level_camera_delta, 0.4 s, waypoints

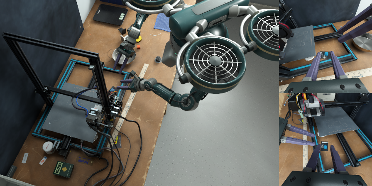R -154 1322 936, -44 68 -58, -80 0 60, 33. L -136 1359 859, -73 57 37, 45 0 89, 33. Camera 1472, -2 86 51, 100 2 0

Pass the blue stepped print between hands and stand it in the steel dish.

R500547500 L496551502
